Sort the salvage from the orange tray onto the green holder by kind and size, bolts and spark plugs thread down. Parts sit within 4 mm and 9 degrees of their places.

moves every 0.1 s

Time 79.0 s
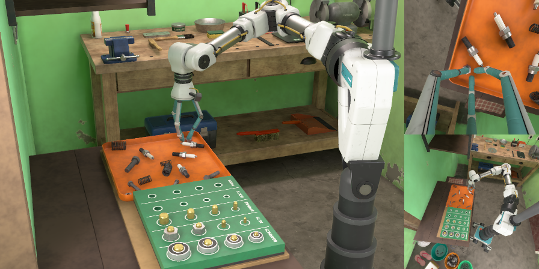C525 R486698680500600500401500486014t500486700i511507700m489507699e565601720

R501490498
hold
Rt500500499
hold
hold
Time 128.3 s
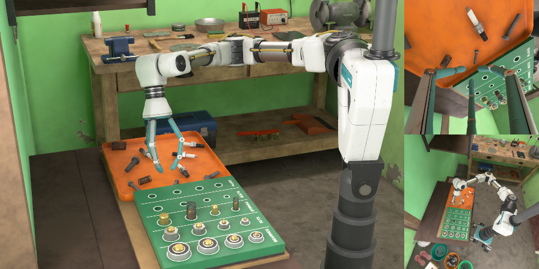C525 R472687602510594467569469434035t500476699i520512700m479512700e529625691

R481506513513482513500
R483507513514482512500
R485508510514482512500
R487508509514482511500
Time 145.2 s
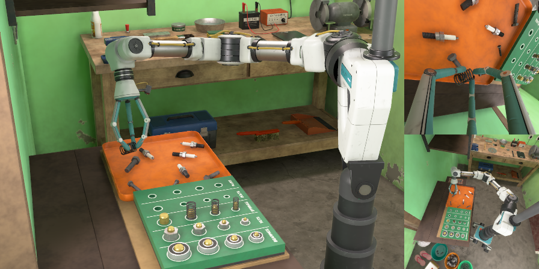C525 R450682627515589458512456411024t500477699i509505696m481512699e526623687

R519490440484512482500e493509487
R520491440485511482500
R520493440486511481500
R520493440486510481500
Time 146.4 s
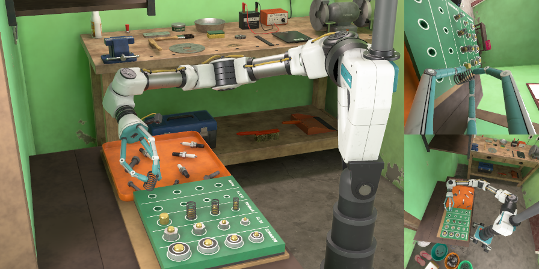C525 R469675567541541419448437442024t500477699i509505696m481512699e520640670

R518506445488504477500e498527469
R517508449489503478500
R515510456490502480500
R512509466492501483500
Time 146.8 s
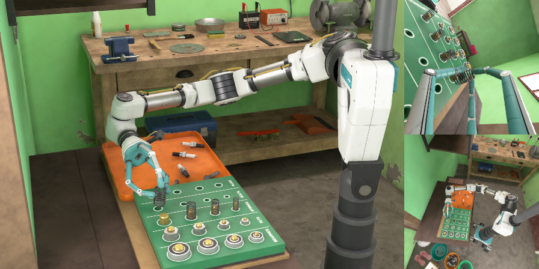C525 R475676550546519413432445452024t500477699i509505696m481512699e520648660

R508507479495501489500
hold
hold
hold
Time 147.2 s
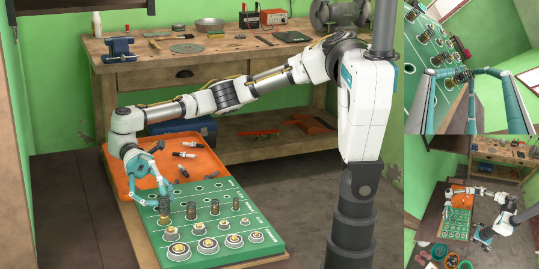C525 R476677545546511412426450455024t500477699i509505696m481512699e520652656

hold
R502499499500500500500
hold
R502501499499500502500t501507499
R501504499499500504500
R501507499
R501508499
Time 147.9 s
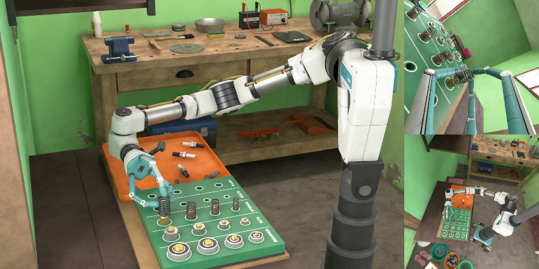C525 R477679545546511412427448455024t500477699i509505696m480511699e521653656

R502509499
R502510499500500501500
R501511499
R501511499t500506499m506492498
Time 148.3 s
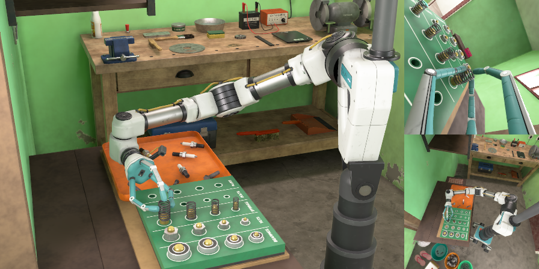C525 R477682545546511412428447455024t500477699i509505696m480511699e521654655

R501508499t500502499m502497499
Rt500499500m499500500
Rt500499500i501501500m499501500
Rt500498500i502501500m499501500
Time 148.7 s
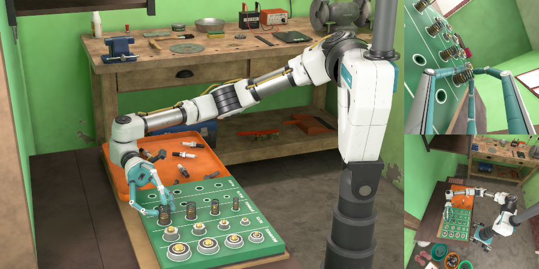C525 R477684545546512412428447456027t500475699i509505696m479512700e521655654

Rt500498500i503502500m498501500
Rt500495500i508504501m495502500
Ri512507502
Rt500498500i512507502
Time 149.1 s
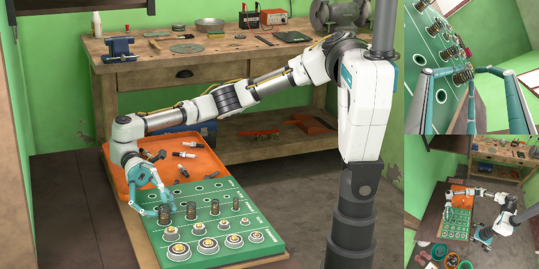C525 R477684545546512412428447455039t500470700i517510697m475514700e521655654

Ri508505502
hold
Ri502501501
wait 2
R498496506
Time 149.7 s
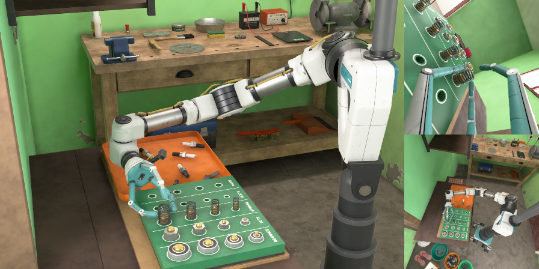C525 R477684545546512412428447455046t500470700i525515700m474515700e521655654

R495491511e496491502
R495484511
R497478507501500500500
R501480504504500499500
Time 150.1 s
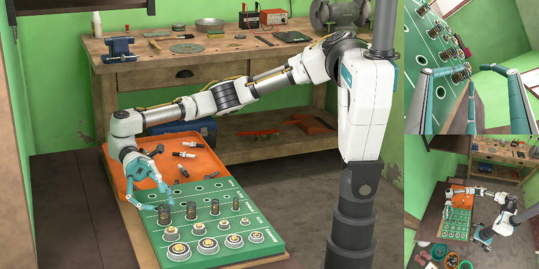C525 R475681548546512412428447455047t500470700i525515700m474515700e521653656

R503483505509500498500
R507487509515501497500
R509487513520502496500t500503500i497498500m503499500
R512489518524503495500t500508500i495497500m508496500e499467533
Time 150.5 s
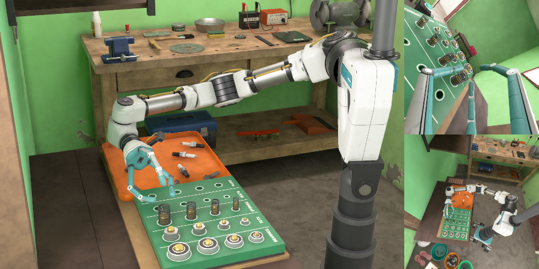C525 R476677551546522414426455449045t500471700i525514700m474514700e520647662

R513490521525504495500t500510500m505498500e499463534
R515492525526505495500t500505500i495497500m505497500
R516494527526506496500t500503500i496497500m504498500
R517496529526506496500t500504499i494497499m506496499
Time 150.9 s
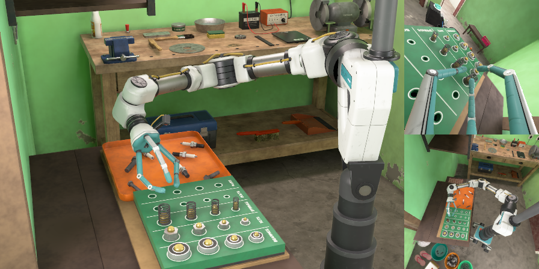C525 R480676559543543421421475444029t500480700i518510700m482511700e521635674

R518498530525507496500t500501500i498499500m502499500
R519500531525508497500
R519501532525509497500
R520502532525510498500
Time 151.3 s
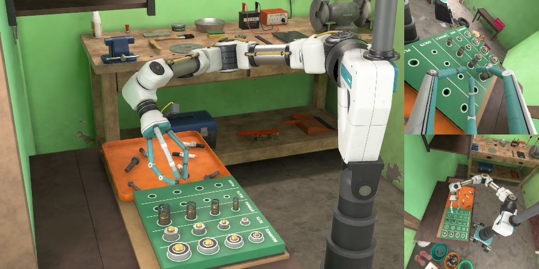C525 R485677570539562432416493446025t500481699i516509699m484509700e523625683

R520503532525510498500m499500500e511467522
R521505533524511499500
R521506533524511500500
R521507533524512501500
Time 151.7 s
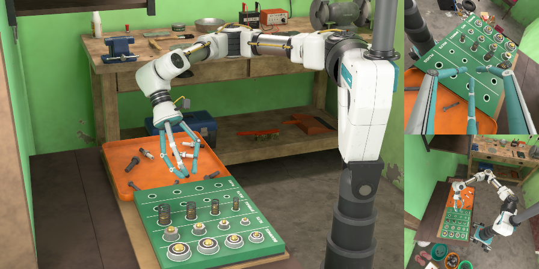C525 R491680582532578446410508457025t500481699i516509699m483509700e527615690

R520508532523513501500
R519508531523514502500
R519509530523514503500
R519510528522514504500e508481508
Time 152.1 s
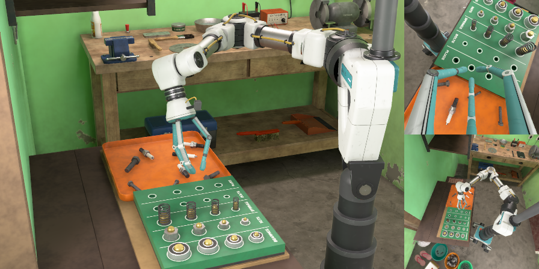C525 R496683594524590463405515474025t500481699i516509699m483509700e531608695

R519511527522514504500e507482507
R518511525521515505500
R516511523521516506500
R515512520521516507500
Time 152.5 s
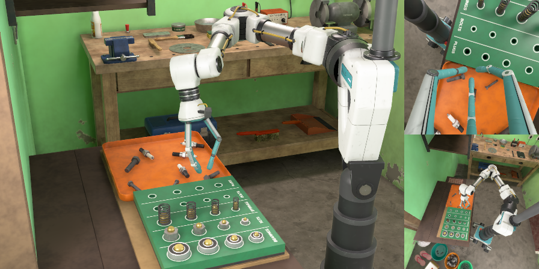C525 R501688604515597482401514493025t500481699i516509699m483509700e533603696

R514512517520516507500
R511511513517514507500
R508508509514511506500
R505505505509507505500
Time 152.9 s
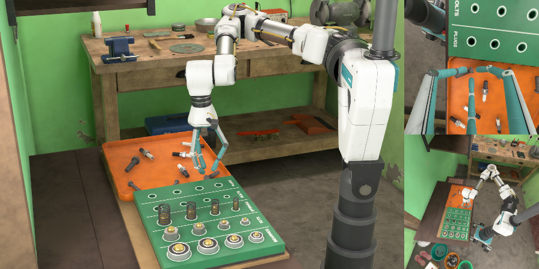C525 R504692610506600501401506511025t500481699i516509699m483509700e531601694

R503502501
hold
hold
hold
R501504500
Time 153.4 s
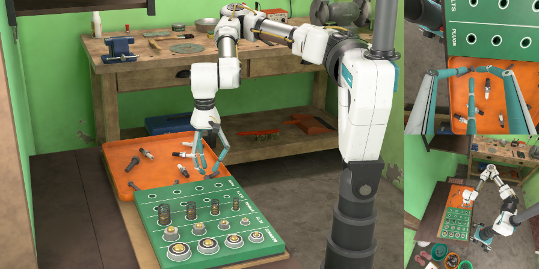C525 R505693611503600505401503515025t500481699i516509699m483509700e530600692

R501509500
R501516500
R501519500
R501517499
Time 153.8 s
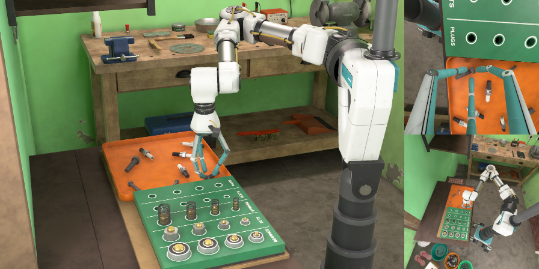C525 R505697611504600505401503515025t500481699i516509699m483509700e529603692

R501513499
hold
hold
hold
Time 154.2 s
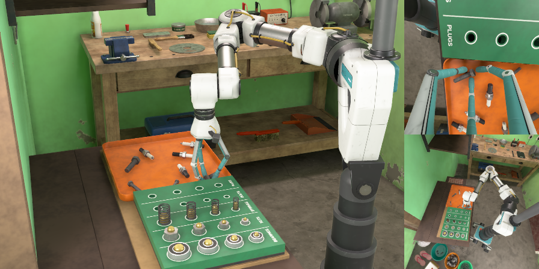C525 R505700611504600505401503515025t500481699i516509699m483509700e529605692

Rt500503500i498499500m503499500
Rt500505500i496498500m505498500
Rt500505500i496498500m505498500
Rt500505500i496497500m504497500
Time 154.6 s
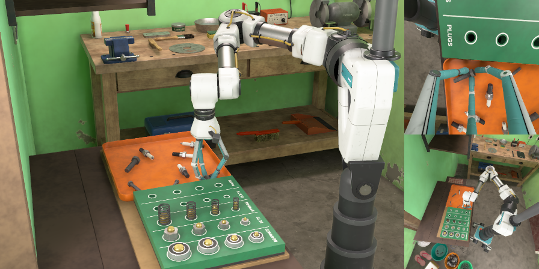C525 R505700611504600505401503515016t500486699i513507699m488507700e529605692

Rt500505500i496497500m504497500
Rt500502499i498499499m503498499
Rt500505498i493496497m508495497
Rt500509496i488493495m513492494
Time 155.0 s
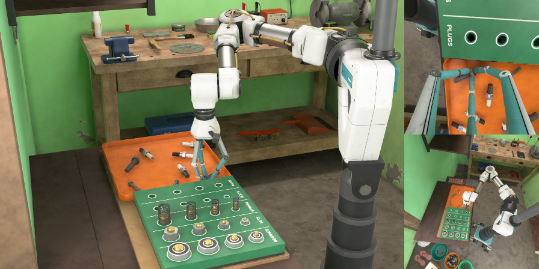C525 R505700611504600505401503515011t500488699i511506699m490506700e529605692

Rt500510496i487493495m514492494
R501495499e501494500
R501490499
R501481499501500500500
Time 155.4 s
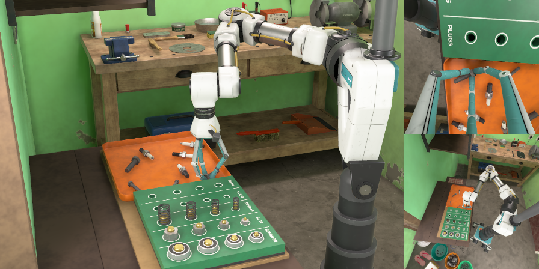C525 R505699611503600505401503515010t500489698i510506699m490506699e529604692

R501477499
R501480499
hold
hold
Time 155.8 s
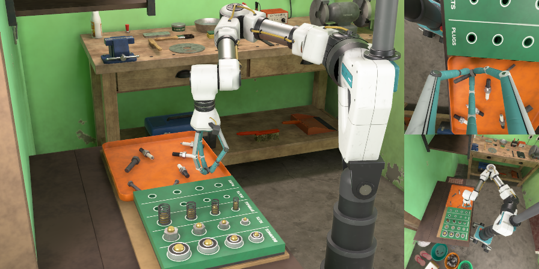C525 R505694611504600505401503515010t500489698i510506699m490506699e529600692

hold
hold
R500496498496499500500
R500493496492498501500
R499489494485496503500
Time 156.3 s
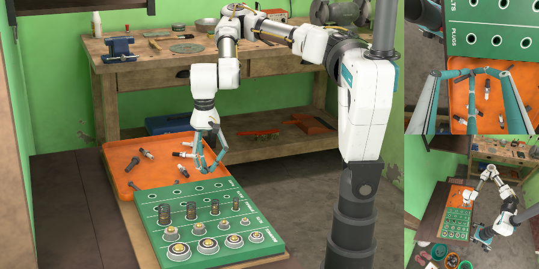C525 R504693611504600502401503514010t500489698i510506699m490506699e531600694

R498486491480494505500
R496484487477493506500m512491494
R494483484476493507500
R493484481476493508500
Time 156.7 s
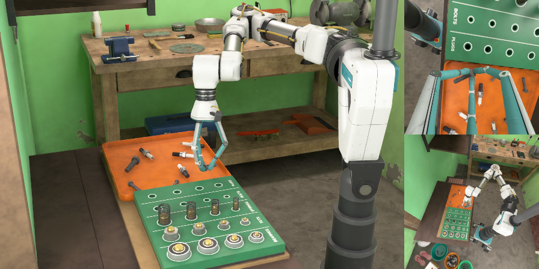C525 R503688606498598479400500507010t500489698i510506699m490506699e540604704

R493485478475494508500
R492485477475494508500
R492486475475494509500e525515518
R491487474476494510500e521514514
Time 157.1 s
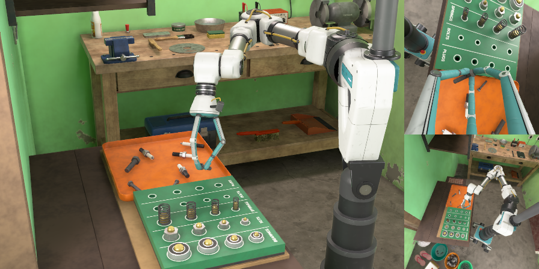C525 R500683597493588453400492501010t500488698i510506699m490506699e548609711

R491489473476494510500
R491490473476495510500
R491492472476495511500
R491493472476496511500
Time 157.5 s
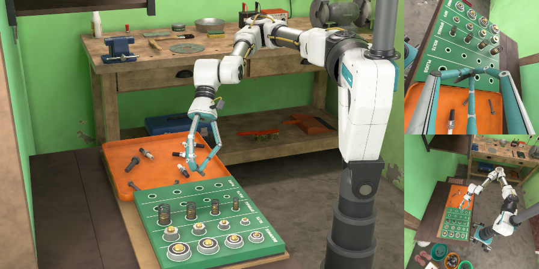C525 R496679587487572431402481498010t500488698i510506699m490506699e553614714

R491495472476496512500
R491497473476496512500
R492499473476496512500
R492502474477497512500
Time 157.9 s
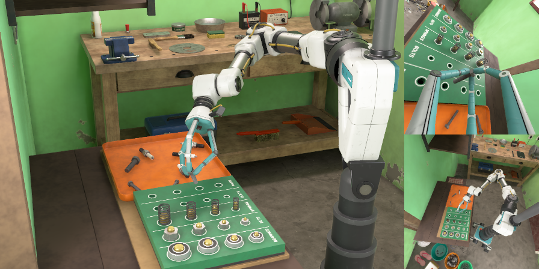C525 R493677578484549415405468500010t500488698i510505699m490506699e554622714

R492504475477498512500
R493507479479499512500
R495508482480500511500
R497508485482500511500
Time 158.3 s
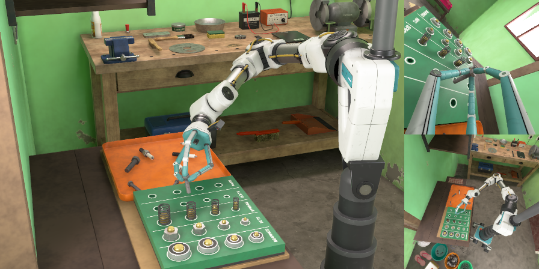C525 R490677570481525405410457507010t500488698i510505699m490506699e555637711

R498508488483500510500
R499507491487500508500
R500504495491500505500
Re508516495
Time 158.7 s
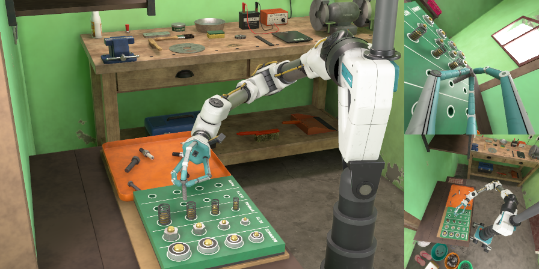C525 R489679567479508402414451514010t500488698i510505699m490506699e562656706

hold
hold
hold
hold
R501503498501500501500
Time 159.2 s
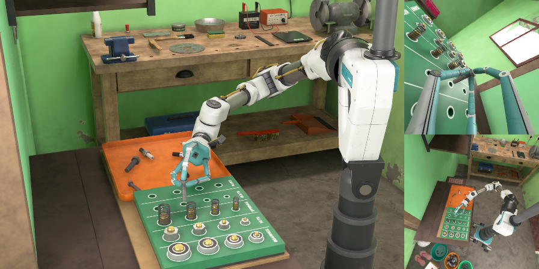C525 R489679567479506402414451515010t500488698i510505699m490506699e562657706

R500507498502500502500
R500508498
R501507498
R502507498
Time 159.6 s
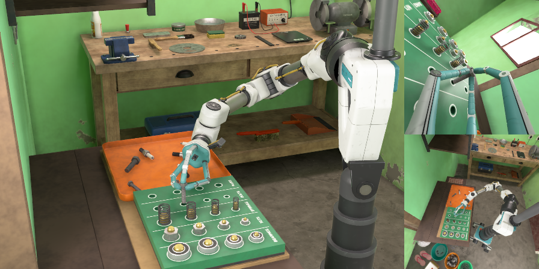C525 R488681567479507402415449514010t500488698i510505699m490506699e562658705

R502507498
R501508498
R501509499t500508498i489492495m513493495
R501510499
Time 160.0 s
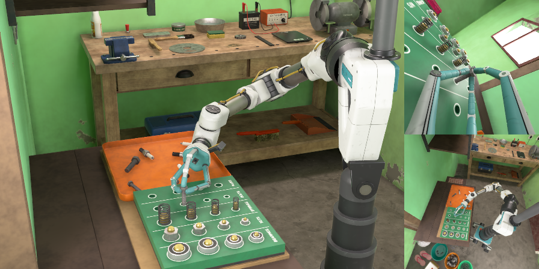C525 R489684567479507402415449514010t500488698i510505699m490506699e563660704

R501510499
R501507499
hold
hold
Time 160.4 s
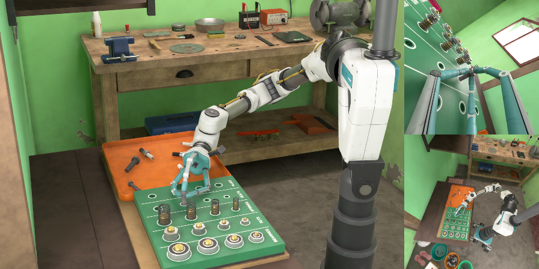C525 R489687567479507402415449514010t500488699i510505699m490505699e564662703

hold
Rt500510497i488494495
hold
Rt500505499i494497498m506496498
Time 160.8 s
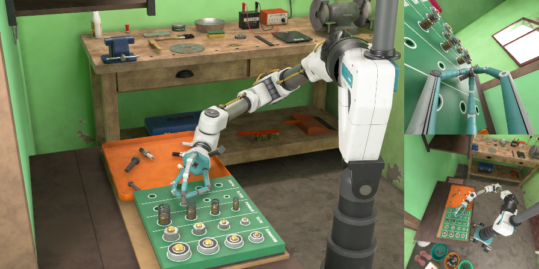C525 R489687567479507402415449514010t500488699i510505699m490506699e564662703

Rt500499500i500499500m500499500
Rt500499500i501500500m499500500
Rt500498500i502500500m499501500
Rt500498500i502501500m499502500
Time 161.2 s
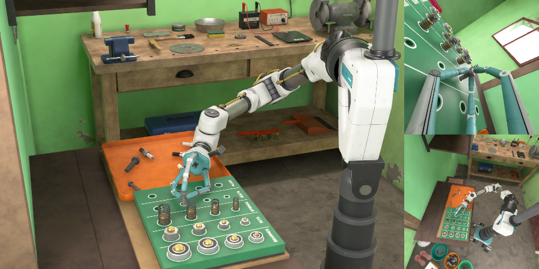C525 R489687567479507402415449514014t500485699i512505699m488506699e564662703

Rt500497500i503501500m498502500
Rt500494500i505504500m494504500
Rt500493500i505504500
Rt500496500
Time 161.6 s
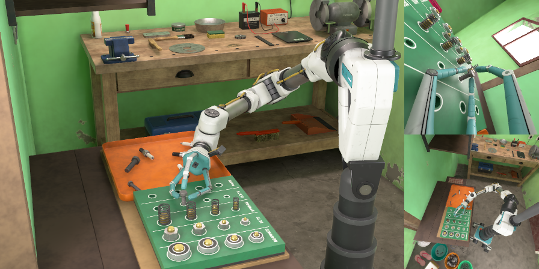C525 R489687567479507402415449514028t500478699i517509699m483510699e564662703

Rt500499500
Rt500501500
hold
Rt500501500
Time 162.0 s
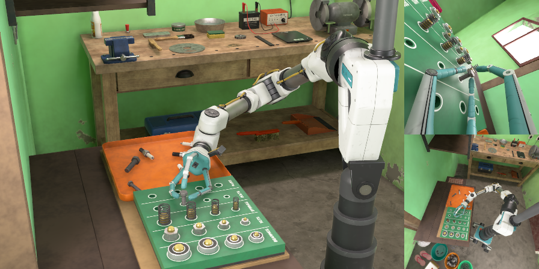C525 R489687567479507402415449514029t500479699i518510699m482510699e564662703

hold
hold
hold
hold
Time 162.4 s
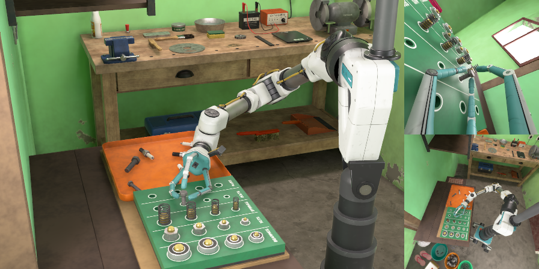C525 R489687567479507402415449514028t500479699i518510699m482510699e564662703

hold
hold
hold
hold
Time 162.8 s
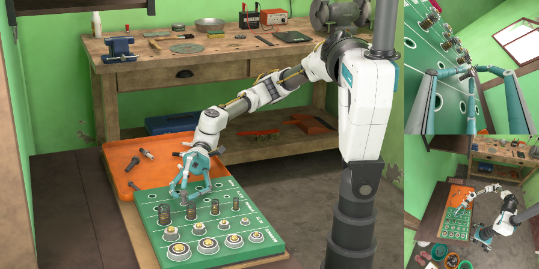C525 R489687567479507402415449514028t500479699i518510699m482510699e564662703

R502495506
R503492512
R502490515504500502500
R499489513508499503500
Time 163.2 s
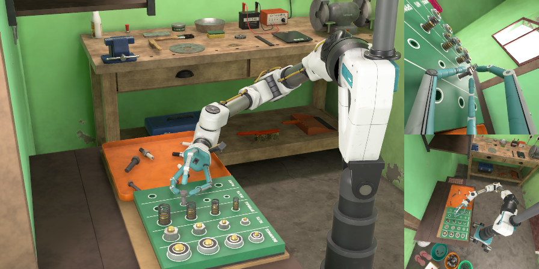C525 R489686571479509403415448514028t500479699i518510699m482510699e566660705

R494487514514499506500
R488486518518498507500i501501500
R485485524521498508500
R482486528523497508500e487449515
